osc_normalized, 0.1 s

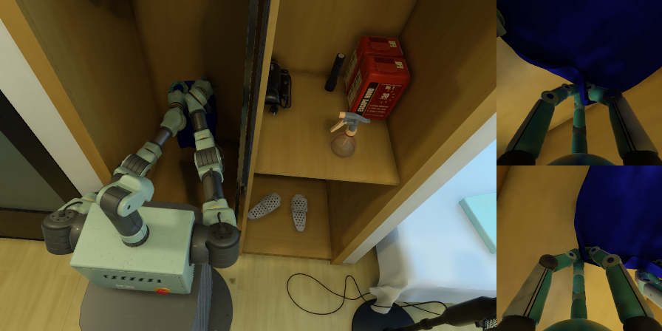R 862 -58 953, 89 -6 -45, 9 99 6, 0, tips 0 -5 147, 9 7 149, -6 2 147. L 862 70 932, 99 11 -7, -8 10 -99, 0, tips 0 9 148, 3 -6 147, -6 -3 148. Camera -264 -253 2003, 55 -2 -83, 6 -100 6

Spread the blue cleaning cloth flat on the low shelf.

[-0.004, 0.001, 0.000, 0.000, 0.000, 0.000, 0.36, 0.000, 0.000, 0.000, 0.000, 0.000, 0.000, 0.000, 0.000, 0.000, 0.000, 0.000, 0.000, 0.000, 0.000, 0.000, 0.35, 0.000, 0.000, 0.000, 0.000, 0.000, 0.000, 0.000, 0.000, 0.000]
